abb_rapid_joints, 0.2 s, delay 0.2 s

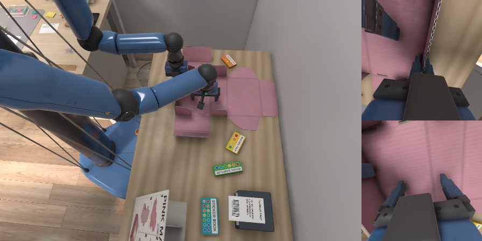R joints -32 24 57 10 -75 -55, 501 87 757, 2 21 -98, 100 -9 0, 93. L joints -4 -8 101 10 -90 -91, 386 155 767, 3 -17 -98, -99 9 -5, 12. Torso joints 708. Base. Camera 430 -447 1591, -4 45 -89, 100 -1 -5
T_ROB_R: MoveAbsJ [-31.6,24.5,57.0,9.9,-74.5,-55.2], vmax, fine, tool0;
T_ROB_R: g_MoveTo 93.2;
T_ROB_L: MoveAbsJ [-4.0,-8.4,100.8,9.9,-90.2,-91.3], vmax, fine, tool0;
T_ROB_L: g_MoveTo 11.7;
Set_torso [708.5];
Set_base [0.0,0.0,0.0];

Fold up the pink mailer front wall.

T_ROB_R: MoveAbsJ [-31.9,24.6,54.6,10.1,-72.2,-55.3], vmax, fine, tool0;
T_ROB_R: g_MoveTo 93.5;
T_ROB_L: MoveAbsJ [-3.5,-6.6,97.3,10.2,-91.3,-91.7], vmax, fine, tool0;
T_ROB_L: g_MoveTo 0.0;
Set_torso [706.7];
Set_base [-0.1,0.0,0.0];
